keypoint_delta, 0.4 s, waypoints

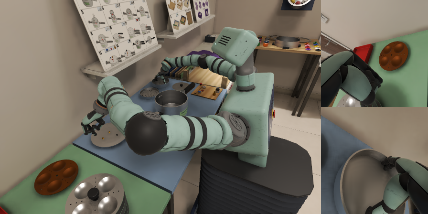R -34 673 1328, 5 100 -8, -59 9 80, 81, tips 2 -12 99, 18 110 90, 3 106 93. L -277 469 528, 0 100 0, 94 0 34, 0, tips 18 -37 68, 15 -40 104, 5 -37 63. Base. Camera 685, -3 56 83, 100 5 0

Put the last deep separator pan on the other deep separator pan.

R501476500499500499500499499t512461462i501505496m501529473 L500500501500500499500499499t500500500i500499500m500500500 B500499500
